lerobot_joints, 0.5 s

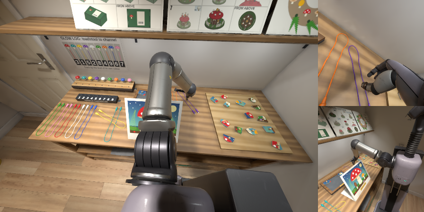R joints 167 68 -112 91 -55 20 86, -116 -645 76, 0 1 -100, -45 -89 -1, 9, tips 13 24 105, 13 55 105, 5 36 62, -8 34 55. Torso joints 836. Base. Head -85 52. Camera 57 -79 682, 5 -61 -79, -100 -9 0
{"j1.pos": 167.3, "j2.pos": 68.4, "j3.pos": -112.1, "j4.pos": 90.9, "j5.pos": -54.7, "j6.pos": 20.4, "j7.pos": 86.2, "grip.pos": 11, "thumb_x.pos": 12.7, "thumb_y.pos": 24.3, "thumb_z.pos": 104.6, "index_x.pos": 12.8, "index_y.pos": 54.6, "index_z.pos": 105.2, "middle_x.pos": 5.3, "middle_y.pos": 36.4, "middle_z.pos": 62.4, "ring_x.pos": -8.4, "ring_y.pos": 33.8, "ring_z.pos": 55.4, "t1.pos": 836.4, "forward.pos": 0.0, "left.pos": 0.0, "turn_left.pos": 0.0, "pan.pos": -85.0, "tilt.pos": 52.1}

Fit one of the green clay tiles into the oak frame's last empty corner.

{"j1.pos": 167.4, "j2.pos": 68.5, "j3.pos": -112.1, "j4.pos": 90.8, "j5.pos": -54.8, "j6.pos": 20.4, "j7.pos": 86.2, "grip.pos": 11, "thumb_x.pos": 12.8, "thumb_y.pos": 24.1, "thumb_z.pos": 104.7, "index_x.pos": 12.7, "index_y.pos": 54.4, "index_z.pos": 105.2, "middle_x.pos": 5.2, "middle_y.pos": 36.5, "middle_z.pos": 62.6, "ring_x.pos": -8.4, "ring_y.pos": 33.8, "ring_z.pos": 55.5, "t1.pos": 836.4, "forward.pos": -147.9, "left.pos": 21.7, "turn_left.pos": 0.3, "pan.pos": -85.0, "tilt.pos": 52.1}
